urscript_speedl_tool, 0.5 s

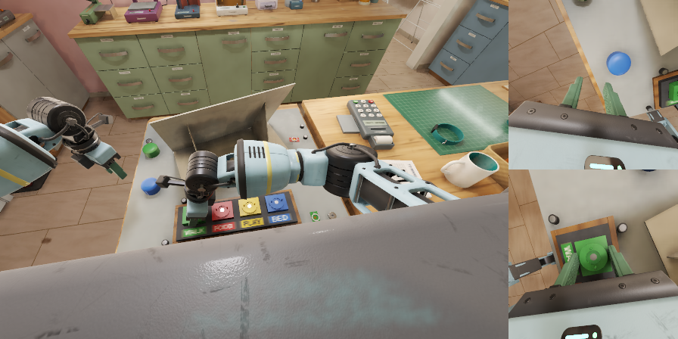R -182 538 231, -34 94 -5, -16 0 99, 54. L -417 475 335, 1 100 1, 90 0 -43, 39. Base. Head -9 54. Camera 597, 0 81 59, 100 0 0

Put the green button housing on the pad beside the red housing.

speedl(in_tool([-0.004, 0.000, 0.013, 0.00, 0.00, 0.00]), a=5) # right
rq_move(153) # right
speedl(in_tool([0.000, 0.000, 0.000, 0.00, 0.00, 0.00]), a=5) # left
rq_move(165) # left
set_base([0.000, 0.000, 0.000])
set_head([0.00, 0.00])
